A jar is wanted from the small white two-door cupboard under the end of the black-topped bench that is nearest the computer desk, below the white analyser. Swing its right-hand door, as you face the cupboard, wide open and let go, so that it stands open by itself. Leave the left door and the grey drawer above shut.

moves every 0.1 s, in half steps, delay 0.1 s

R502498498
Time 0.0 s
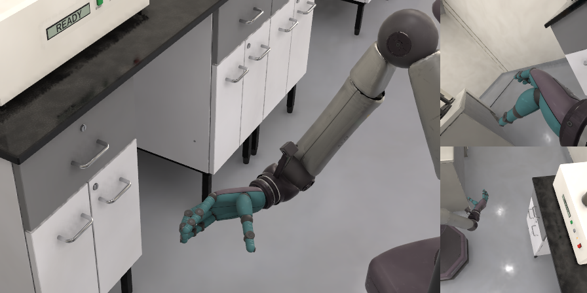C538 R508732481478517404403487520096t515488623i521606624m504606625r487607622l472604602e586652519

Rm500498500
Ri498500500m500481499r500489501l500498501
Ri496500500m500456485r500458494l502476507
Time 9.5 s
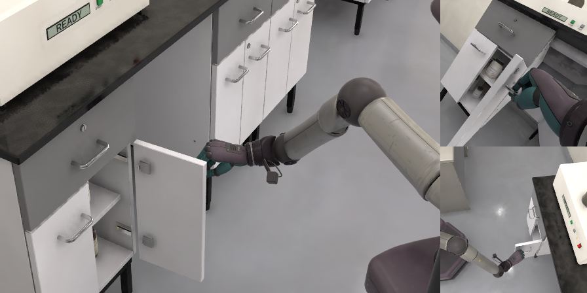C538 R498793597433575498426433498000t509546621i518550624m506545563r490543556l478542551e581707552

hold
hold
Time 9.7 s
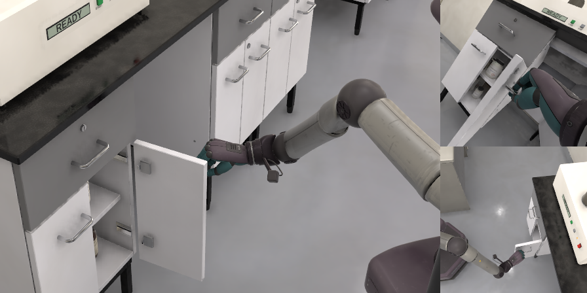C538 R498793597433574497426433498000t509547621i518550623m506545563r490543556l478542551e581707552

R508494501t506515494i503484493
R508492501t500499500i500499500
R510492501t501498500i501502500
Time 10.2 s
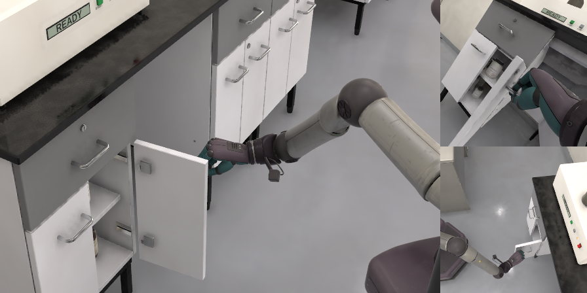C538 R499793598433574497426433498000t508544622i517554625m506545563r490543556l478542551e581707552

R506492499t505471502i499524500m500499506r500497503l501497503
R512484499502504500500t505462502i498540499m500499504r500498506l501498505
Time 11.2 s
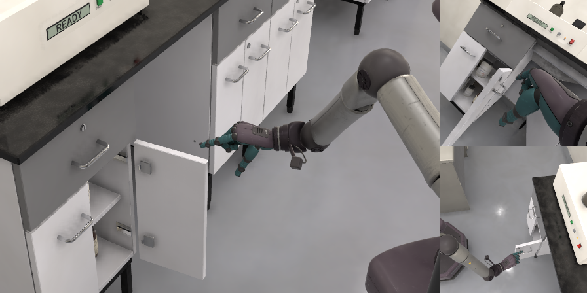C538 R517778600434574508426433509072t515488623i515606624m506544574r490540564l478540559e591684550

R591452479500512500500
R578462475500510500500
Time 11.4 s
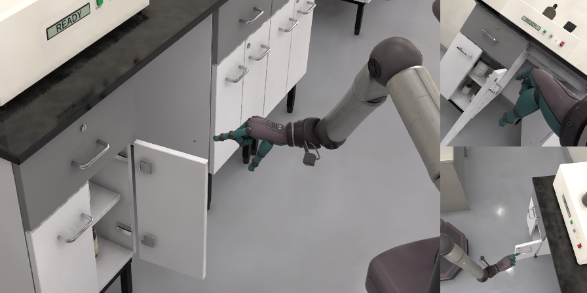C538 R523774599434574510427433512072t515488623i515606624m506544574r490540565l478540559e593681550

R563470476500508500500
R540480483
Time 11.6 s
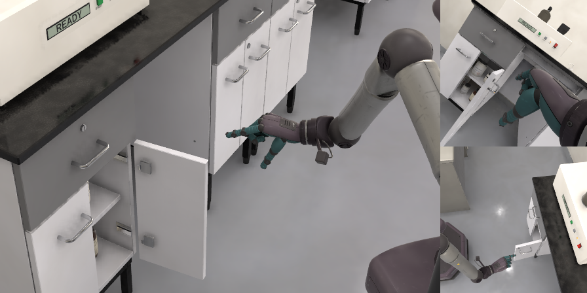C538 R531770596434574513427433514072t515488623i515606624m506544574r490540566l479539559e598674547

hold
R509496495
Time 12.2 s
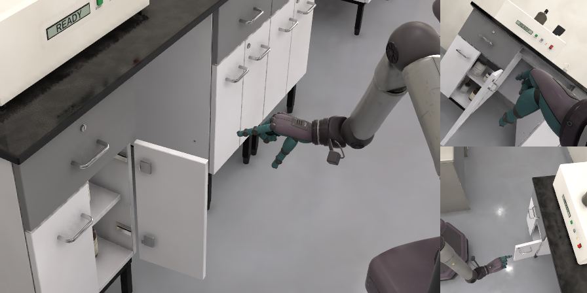C538 R534769595435574514427433515072t515488623i515606624m506544574r490540566l479539559e599672547

hold
hold
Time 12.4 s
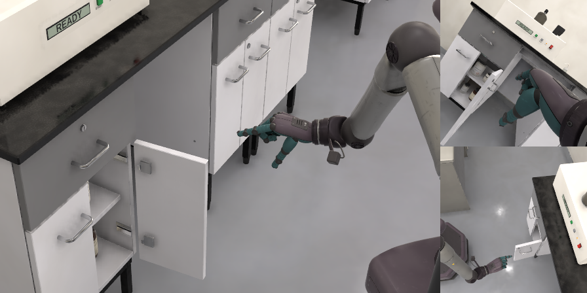C538 R534769595435574514427433515072t515488623i515606624m506544574r490540566l479539559e599672547

hold
hold
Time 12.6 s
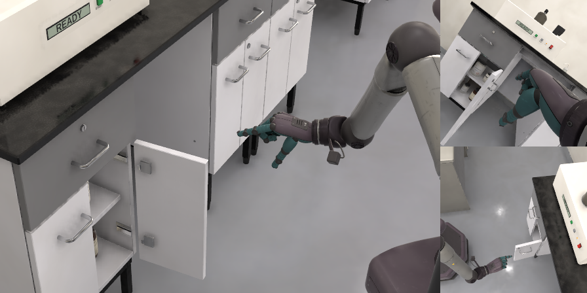C538 R534769595435574514427433515072t515488623i515606624m506544574r490540566l479539559e599672547

hold
hold
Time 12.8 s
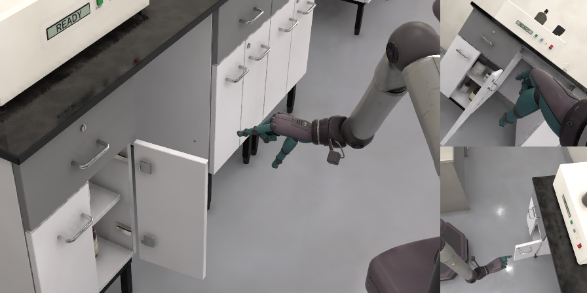C538 R534769595435574514427433515072t515488623i515606624m506544574r490540566l479539559e599672547

done
